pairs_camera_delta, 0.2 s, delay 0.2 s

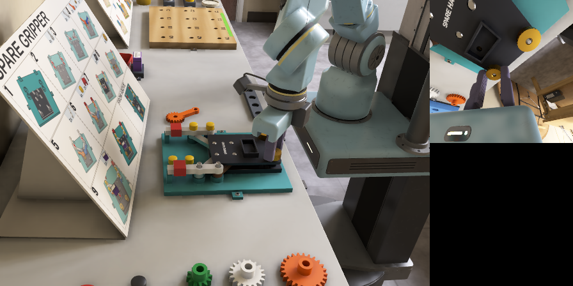R 110 5 790, -7 83 56, 50 -45 74, 25. Camera 1337, 7 -83 -55

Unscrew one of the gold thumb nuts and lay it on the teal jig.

position x=-8 y=-1 z=-1 rotation rx=+2.7 ry=-35.0 rz=-24.1 grip=-10
